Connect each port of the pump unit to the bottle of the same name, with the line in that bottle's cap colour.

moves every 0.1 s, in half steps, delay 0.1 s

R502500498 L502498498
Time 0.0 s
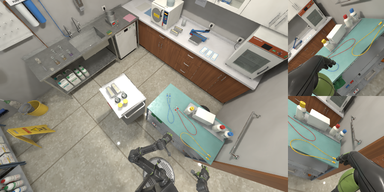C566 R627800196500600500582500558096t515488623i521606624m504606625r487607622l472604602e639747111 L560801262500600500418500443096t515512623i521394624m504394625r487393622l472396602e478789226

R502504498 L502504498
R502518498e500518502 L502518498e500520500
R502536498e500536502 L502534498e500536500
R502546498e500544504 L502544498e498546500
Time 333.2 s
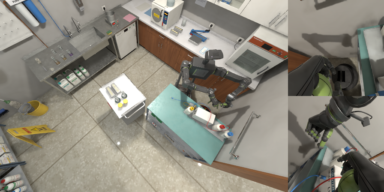C566 R723830365507596472566474430071t515488623i516605624m506543574r490540566l479539560e630787421 L757840363463593495409465522011t518471607i518434608m506456574r490460566l478461560e807783422

R479478510500504500500
R460460519500508500500
R444444525500510500500
R433434529500512500500
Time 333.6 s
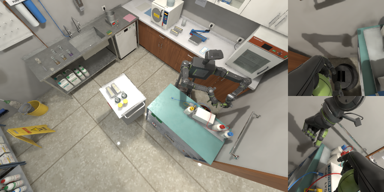C566 R717824367506596472563474427071t515488623i516605624m506543574r490540566l479539560e625784422 L757840363463593495409465522011t518471607i518434608m506456574r490460566l478461560e807783422

R429428530500514500500 L496498504
R427430530500516500500 L487496507498504500500
R425430530500516500500 L473494512498508500500
R421436530502514500500 L448488520496516500500
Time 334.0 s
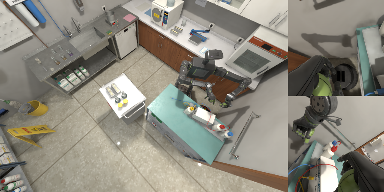C566 R701809373503596471555474420071t515488623i516605624m506543574r490540566l479539560e613775428 L755840363463593495409465524011t518471607i518434608m506456574r490460566l478461560e807783422

R415442531502514500500 L425486530494522500500
R411452531500516500500 L411484535492526499500
R407460532500518500500 L403482538490530499500e460476469
R405470532500520500500 L403482538492530499500e456472468
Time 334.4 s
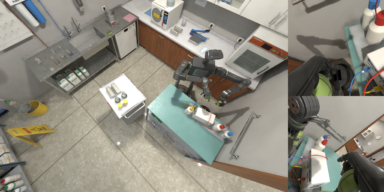C566 R682798379500596471545474414071t515488623i516605624m506543574r490540566l479539560e599769437 L738837369463593496415468541011t518471607i518434608m506456574r490460566l478461560e802781417

R401478530500520502500 L403482538492530499500e449474466
R401488528502520502500 L403482538492530499500e443476465
R401492528502520500500 L403482536492530501500e439476467
R401496530500518500500 L403486536492530501500e432476468
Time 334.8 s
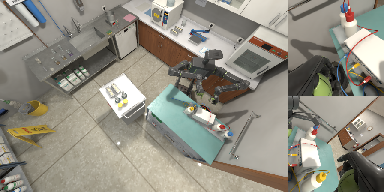C566 R660794385495596471531474409071t515488623i516605624m506543574r490540566l479539560e586768449 L716834377463593499426472561011t518471607i518434608m506456574r490460566l478461560e790775410

R399498530500518502500 L401488538490532499500
R399500528502518500500 L401494536490530499500
R399498528502518500500 L403498534492530501500
R401498528500520500500 L403504532492532501500
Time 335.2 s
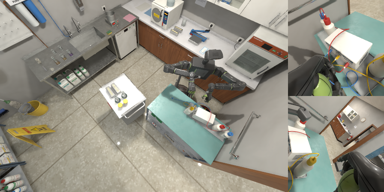C566 R637794391492596473518474405071t515488623i516605624m506543574r490540566l479539560e574772464 L694832385464593501443477579011t518471607i518434608m506456574r490460566l478461560e774770402

R403498528500520502500 L403510532490532501500e413494483
R404498526500518502500 L405514532490532499500e413496487
R402498526500518500500 L405518530490532499500e415506489
R401498528500520500500 L405524530490532501500e414514493
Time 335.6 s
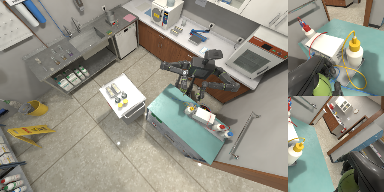C566 R615794397487596474504474404071t515488623i516605624m506543574r490540566l479539560e566778479 L672835391465594503464483592011t518471607i518434608m506456574r490460566l478461560e755769398

R403498528502520502500 L407528528490532501500e418518497
R406498526500518502500 L407530526490532501500e420522501
R406498526500518500500 L409532527492532501500e421524506
R404496526500520500500 L407532526492532501500e421528509
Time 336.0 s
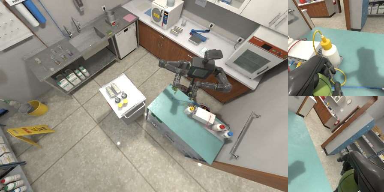C566 R592794402484596476490474404071t515488623i516605624m506543574r490540566l479539560e563785493 L650842397466594505488490599011t518471607i518434608m506456574r490460566l478461560e736773398

R406496526500520502500 L407530526490532501500e429542508
R412498525500518502500 L409534527490530501500e433572506
R422498524500516500500 L412540525492528501500e439598507
R445496515500510500500 L426548520494520501500e449610510
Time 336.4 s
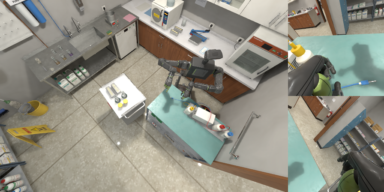C566 R570794408481596479476474406071t515488623i516605624m506543574r490540566l479539560e562789503 L629850403468594507512497599011t518471607i518434608m506456574r490460566l478461560e719783399

R467496509500506502500 L443552515494514501500e463604515
R488498505500504502500 L465542509e475582516
L486530505e491562511
L498514500e498532506
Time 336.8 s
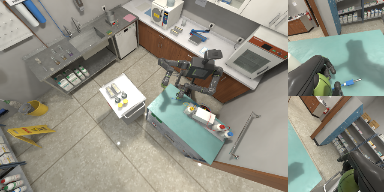C566 R563794409479596479472474407071t515488623i516605624m506543574r490540566l479539560e562791506 L618860406469595507520500598011t518471607i518434608m506456574r490460566l478461560e710804402

hold
L504498500
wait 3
R506496502 L504498500
R508496501 L508498499
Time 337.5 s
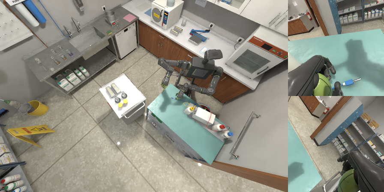C566 R563794409479596479472474407071t515488623i516605624m506543574r490540566l479539560e562791506 L617862406468595506520500598011t518471607i518434608m506456574r490460566l478461560e710808403

hold
hold
hold
hold
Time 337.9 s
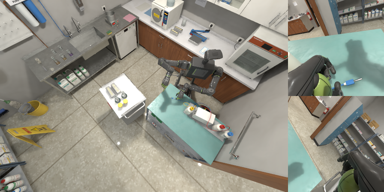C566 R564794409479596479472474407071t515488623i516605624m506543574r490540566l479539560e562790506 L618862405468595506520500598011t518471607i518434608m506456574r490460566l478461560e711808403

hold
L500506502500502500500
L498514502500506500500e502526504
L494528503500510502500e503548508
L490542503500512502500e503556512
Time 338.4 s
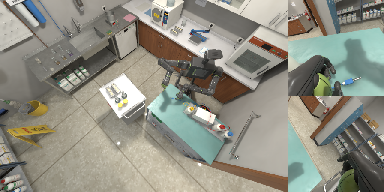C566 R564794409479596479472474407071t515488623i516605624m506543574r490540566l479539560e562790506 L617865405469595507523500597011t518471607i518434608m506456574r490460566l478461560e711810403

L488552503500514500500e502564518
L488552503500514500500e504568522
L492538503500510502500e502552518
L498522504e501532514
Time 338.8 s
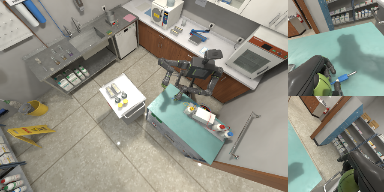C566 R564794409479596479472474407071t515488623i516605624m506543574r490540566l479539560e562790506 L615876406470595511533499594011t518471607i518434608m506456574r490460566l478461560e712824406

L502514502e501524512
L502512502e499520510
L502512500500500500500e497514508
L502510500
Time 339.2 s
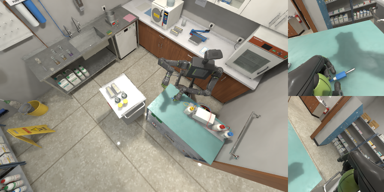C566 R564794409479596479472474407071t515488623i516605624m506543574r490540566l479539560e562790506 L614880406469595511534500594011t518471607i518434608m506456574r490460566l478461560e713830409

L502506500
L502504502
hold
hold
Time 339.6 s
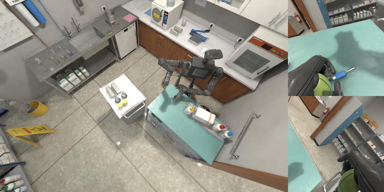C566 R564794409479596479472474407071t515488623i516605624m506543574r490540566l479539560e562790506 L614881406469594511534500594011t518471606i518434608m506456574r490460566l478461560e713831409

hold
Lt500501501i500501500
Lt499496501i500505500
L502500502t500496500
L502498500i501505500
Lt500497500i501505500
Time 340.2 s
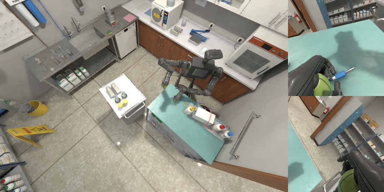C566 R564794409479596479472474407071t515488623i516605624m506543574r490540566l479539560e562790506 L614881406469594511534500594007t518469606i518438608m506456574r490460566l478461560e713831409

Li501505500
L504498502t500498501i500505500
L504498502t500501500i500501499
Lt500498498i500503497m500500498r500500498l500500498
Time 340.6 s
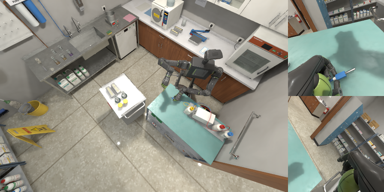C566 R564794409479596479472474407071t515488623i516605624m506543574r490540566l479539560e562790506 L614881406469595511534500594003t518467607i519442609m506456574r490460566l478461560e713831409

Lt500497497i501504496m500500497r500500497l501500497
Lt500499499i500502499m500500497r500500497
Lt500499500i500502500m500500497r500500497l501499497
L502496502i500501501m500500497r500500497
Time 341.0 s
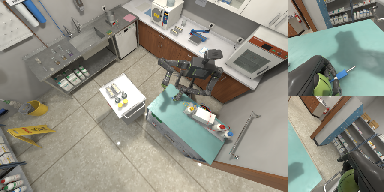C566 R564794409479596479472474407071t515488623i516605624m506543574r490540566l479539560e562790506 L614881406469595511534500594000t518465605i519444606m506456571r490460563l479461557e713831409

Lm500500497l500499498
Lt500498500i500502500r500499498
hold
Lr500499499
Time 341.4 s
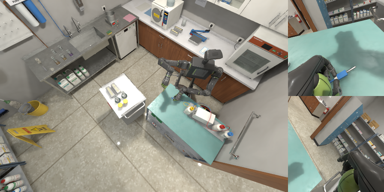C566 R564794409479596479472474407071t515488623i516605624m506543574r490540566l479539560e562790506 L614881406469595511534500594000t518465606i519445607m506456568r490460560l479460555e713831409

Lt500498499i500502499
hold
hold
L502490502t500497499i500503499
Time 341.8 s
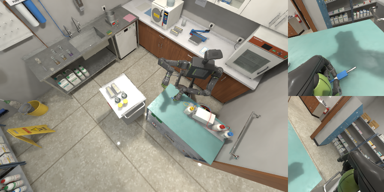C566 R564794409479596479472474407071t515488623i516605624m506543574r490540566l479539560e562790506 L614881406469595511534500594000t518465606i519446607m506456567r490459560l479459554e713831409

L502480502t501494498i501505498m500499498r500499499l500500499
L506466500i501506498m500500497r500499498l500499498
L510456499500502500500i501506497m500500497r500499497
L512458497502512496500t501494497m500499498l500499498
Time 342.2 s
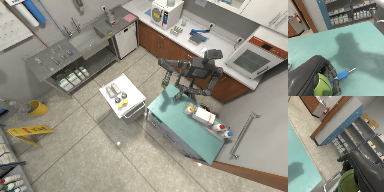C566 R564794409479596479472474407071t515488623i516605624m506543574r490540566l479539560e562790506 L614877406469595511534500594000t518464606i519446607m506456566r490458559l478459553e713829408

L514468495503522492500i501506497m500499498
L516476495503530488500
L516478495505534488500e512466481
L517480493505534488500
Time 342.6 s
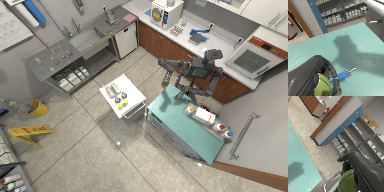C566 R564794409479596479472474407071t515488623i516605624m506543574r490540566l479539560e562790506 L617870405477596517548496588000t518464606i519447607m506455563r490458557l478458551e716824405

L519480494505534486500t500493497i501506497r499499499
L520480496505534486500
L523480494505534488500
L525480492505534488500t501492496i501507496e507474491
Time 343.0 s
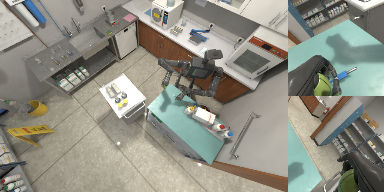C566 R564794409479596479472474407071t515488623i516605624m506543574r490540566l479539560e562790506 L621866404491596526568487572000t517464606i519447608m506455563r490457556l478458551e719818401

L527480492505534488500e503458488
L527484492505534486500e501462492
L523486494505534486500
L518486496505534488500
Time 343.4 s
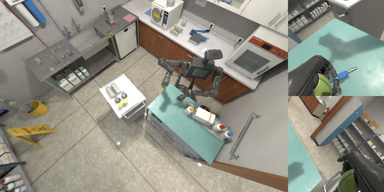C566 R564794409479596479472474407071t515488623i516605624m506543574r490540566l479539560e562791506 L627862402507595530583478552000t517463606i519447608m506455563r489457556l478458551e721810399

L518486496503534488500
L520486496503536486500
L520486498505536486500e477482508
L520488496505534488500e477470506
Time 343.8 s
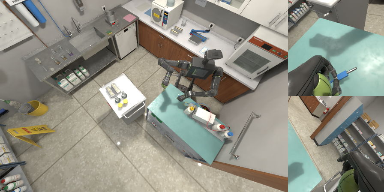C566 R564794409479596479472474407071t515488623i516605624m506543574r490540566l479539560e562791506 L631859401524593529591468527000t517463606i519447608m506455563r489457556l478458551e718808400

L522488496505534488500
L522486496505534486500
R506496500 L522486496505534486500
R512494497500498500500 L524486496503534486500
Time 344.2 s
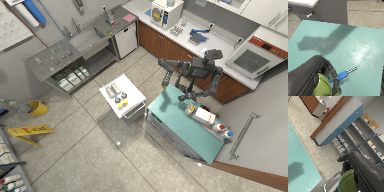C566 R564794409479596479472474407071t515488623i516605624m506543574r490540566l479539560e562790506 L636857400539588525591459501000t517463606i519447608m506455563r489457556l478458551e713804401

R523494492498496502500 L533482495501532486500
R542490481496492504500 L551472488496528482500
R561486471494486503500 L572464482492526477500
R573486464494484503500 L586460477490526475500t501492496i502508496
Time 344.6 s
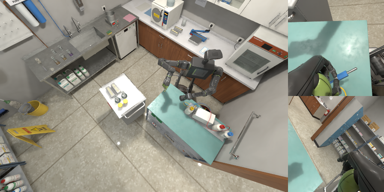C566 R569793407479595477476472407071t515488623i516605624m506543574r490540566l479539560e562789504 L644852398554583514583449479000t517463606i519447608m506455563r489457556l478458551e710801402

R576486460494484505500 L588460475488524475500t501490495i502509495e531460487
R576484460492484505500e503480460 L584464477488524475500t502489494i502510494
R575484462492482505500e505474462 L584464479488526473500t502487493i500511493
R575484462492482505500 L580464479488524475500t502486492i501513492
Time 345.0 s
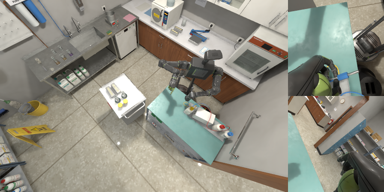C566 R585790397479593470488467406071t515488623i516605624m506543574r490540566l479539560e562786495 L663844392570572496567433469000t517463606i521447608m506455563r489457556l478458551e718793399

R577488462492484505500 L578468476488524475500e529460494
R578484460492484503500 L577466470490524475500t503485492e524442500
R575484462494482503500 L573468466488524477500i503513491e526446502
R575484462494482505500 L570468460483520485500e540458499
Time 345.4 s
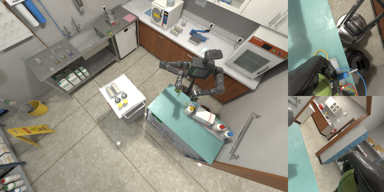C566 R601787388480590462502461408071t515488623i516605624m506543574r490540566l479539560e564781484 L680836385579556475547419465000t517463606i519447608m506455563r489457556l478458551e725783397

R578484460492484505500 L568466455476514496500
R578486460492484505500 L564466451471510506500
R575486462492482505500 L561468447469510511500
R575484462492482505500 L555468440467510513500
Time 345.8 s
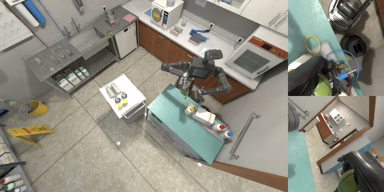C566 R618785379482587455515457411071t515488623i516605624m506543574r490540566l479539560e569776472 L695829375577546457539412474000t517463606i519447608m506455563r489457556l478458551e738774397

R575486462492484503500 L551470438467508513500
R576486460492484503500 L551470438467508513500
R573486462492484505500 L551470438469510513500e571486512
R569486466492484505500 L547472440469510513500e567496512
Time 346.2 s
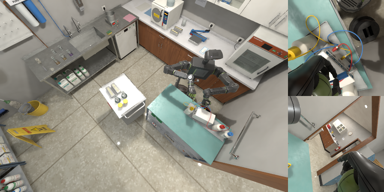C566 R634782370485584448528453416071t515488623i516605624m506543574r490540566l479539560e575774460 L706822360570540441547412494000t517463606i519447608m506455563r489457556l478458551e754770398

R563488469494486503500 L543474447473508512500e558512507
R546490478496490502500 L531482462481506508500e542512505
R527492488496492502500 L518488477488504505500
R510496497 L507492493494502501500
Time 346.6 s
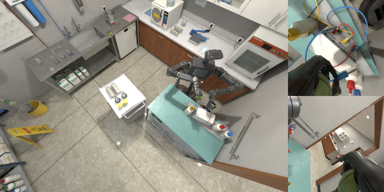C566 R648779362489581443538450422071t515488623i516605624m506543574r490540566l479539560e582772451 L715817347563533430554416509000t517463606i519447608m506455563r489457556l478458551e767771400

L500494500
L500498502498500500500
hold
hold
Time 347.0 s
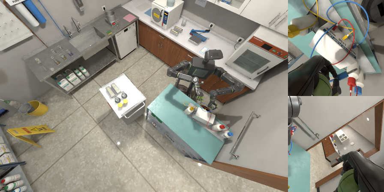C566 R649779362489580442539450423071t515488623i516605624m506543574r490540566l479539560e583772450 L716816346562531428555417511000t517463606i519447608m506455563r489457556l478458551e769771401

hold
hold
R498498504 L500498504
L498498504
hold
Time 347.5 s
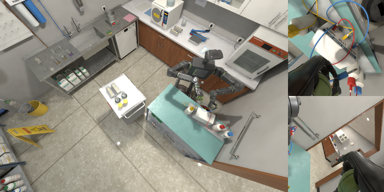C566 R649779362489580442539450423071t515488623i516605624m506543574r490540566l479539560e583772451 L716817346562531428555417511000t517463606i519447608m506455563r489457556l478458551e769771401

R500498502
hold
hold
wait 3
L505494492498500502500
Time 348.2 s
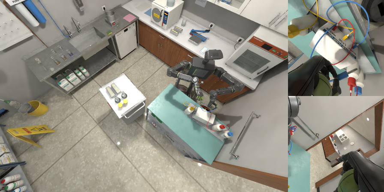C566 R649779362489580442539450423071t515488623i516605624m506543574r490540566l479539560e583772451 L716817346562531428555417511000t517463606i519447608m506455563r489457556l478458551e768771400

L512490479492502505500
L519484459485506511500
L527480444479508514500
L532474430474508518500
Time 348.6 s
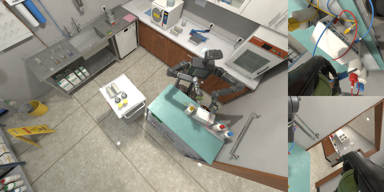C566 R649779362489580442539449423071t515488623i516605624m506543574r490540566l479539560e583772451 L719814339558529424560421516000t517463606i519447608m506455563r489457556l478458551e772772401

L532472424470510520500
L533472422470512518500
R502498502 L533472422470512518500e533518511
R508502497498498500500 L533472422470510520500
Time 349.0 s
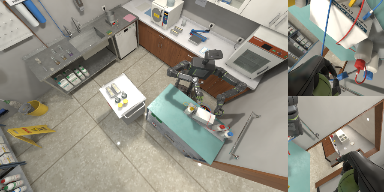C566 R649779362489580442539450423071t515488623i516605624m506543574r490540566l479539560e583772451 L726808321550519415571435527000t517463606i519447608m506455563r489457556l478458551e781777404

R521508488498496502500 L533472422470510520500
R541518471498492504500 L533474420470510518500
R560526457494488503500 L535474419470512520500
R572532450492484503500 L537480421470512520500
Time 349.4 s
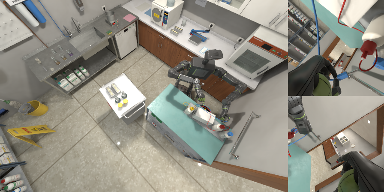C566 R656782357491579440544449426071t515488623i516605624m506543574r490540566l479539560e586773447 L734802303542505409581453535000t517463606i519447608m506455563r489457556l478458551e787782405

R577532448492484505500e552514450 L538488427472510520500
R579532448492484505500 L539496445486510525500
R579532448492484503500 L535506463500510530500
R577538448492484503500 L536510473503508532500
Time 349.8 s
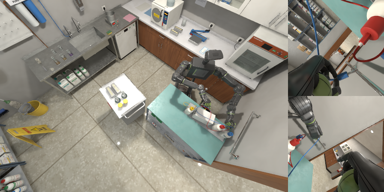C566 R674790344496575435554447435071t515488623i516605624m506543574r490540566l479539560e597776436 L743801288535499406590473534000t517463606i519447608m506455563r489457556l478458551e787790404

R572544450492484503500 L538522477507508533500
R568550451494486503500 L538528479509508533500
R566556453496492502500 L536528481507508531500
R564562455496496500500 L529530486506506525500
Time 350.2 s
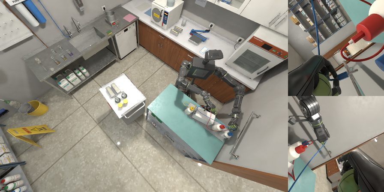C566 R690800332501573431562446444071t515488623i516605624m506543574r490540566l479539560e611783426 L751807282528512405596495528000t517463606i519447608m506455563r489457556l478458551e788791405

R560566459 L527528490504504520500
R553566464 L521528492504504518500
R545562470 L516528495505504516500
R530546478 L510520499503504512500
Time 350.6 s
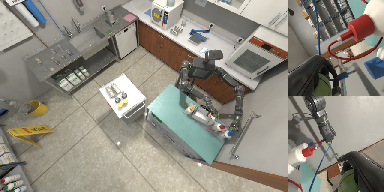C566 R704815323502572431563445445071t515488623i516605624m506543574r490540566l479539560e627792421 L757814279522519404597510524000t517463606i519447608m506455563r489457556l478458551e786790403

R517526489 L506512500501502506500
R506508499 L500502504502500502500
R500502502500500500500 L498498506
hold
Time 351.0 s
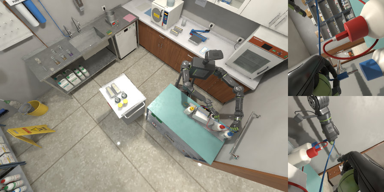C566 R708821320502572430563445445071t515488623i516605624m506543574r490540566l479539560e635797419 L759817278520521404596514523000t517463606i519447608m506455563r489457556l478458551e784791402

R498496504
hold
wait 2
R496496506 L496496506
hold
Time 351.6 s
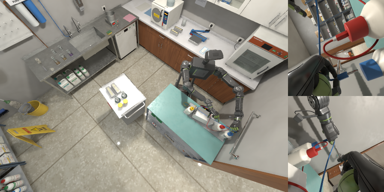C566 R708821320502572430563445445071t515488623i516605624m506543574r490540566l479539560e635797419 L759817278520521404596514523000t517463606i519447608m506455563r489457556l478458551e784791402

hold
hold
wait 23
R491492493500494500500 L500500502496500500500
R481488482500488500500 L502504496490500497500
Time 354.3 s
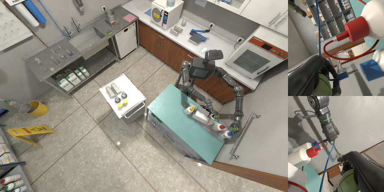C566 R707821320502572430563445445071t515488623i516605624m506543574r490540566l479539560e635797419 L758817278520521404596514523000t517463606i519447608m506455563r489457556l478458551e784791402

R478486478500486500500 L504506494490500497500
R480486480500488500500 L504504496490500497500
R487484489 L502500500
hold
